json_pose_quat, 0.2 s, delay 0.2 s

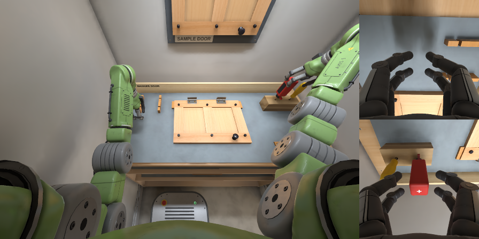R 631 -585 241, 30 0 -95, -1 100 0, 62, tips 18 -39 147, 18 39 147, -18 39 147, -18 -39 146. L 535 218 103, 0 0 -100, 100 0 0, 22, tips 19 19 146, 18 -19 147, -18 -20 147, -18 20 146. Base. Head 0 56. Camera 105 -2 689, 56 0 -83, 0 -100 0
{"right": {"position": [0.631, -0.585, 0.241], "rotation": [0.153, -0.004, 0.988, 0.000], "gripper": 0.062, "thumb": [0.018, -0.039, 0.147], "index": [0.018, 0.039, 0.147], "middle": [-0.018, 0.039, 0.147], "ring": [-0.018, -0.039, 0.146]}, "left": {"position": [0.535, 0.218, 0.103], "rotation": [0.000, 0.709, 0.706, 0.000], "gripper": 0.022, "thumb": [0.019, 0.019, 0.146], "index": [0.018, -0.019, 0.147], "middle": [-0.018, -0.020, 0.147], "ring": [-0.018, 0.020, 0.146]}, "base": [0.000, 0.000, 0.000], "head": [-0.002, 0.978]}

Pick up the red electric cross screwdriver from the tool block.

{"right": {"position": [0.648, -0.584, 0.189], "rotation": [0.156, -0.004, 0.988, 0.001], "thumb": [0.018, -0.040, 0.147], "ring": [-0.018, -0.039, 0.147]}, "left": {"gripper": 0.023, "thumb": [0.019, 0.019, 0.147]}}
